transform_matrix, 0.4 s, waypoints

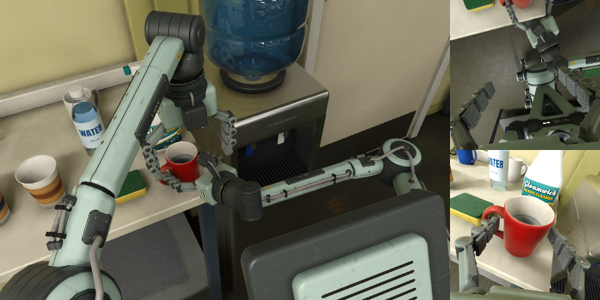R 662 48 906, 91 24 -34, 26 -97 0, 94. L 475 82 1112, 0 0 -100, 0 -100 0, 116. Camera 40 210 1587, 65 -28 -71, -43 -90 -3
right matrix: 0.329 0.258 0.908 0.662 0.090 -0.966 0.242 0.048 0.940 0.003 -0.341 0.906; gripper: 0.094
left matrix: 1.000 0.001 0.000 0.475 0.001 -1.000 0.000 0.082 0.000 0.000 -1.000 1.112; gripper: 0.116

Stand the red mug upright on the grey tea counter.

right matrix: 0.330 0.258 0.908 0.611 0.090 -0.966 0.242 0.033 0.940 0.002 -0.342 0.925
left matrix: 1.000 0.001 0.000 0.474 0.001 -1.000 0.001 0.082 0.000 -0.001 -1.000 1.112
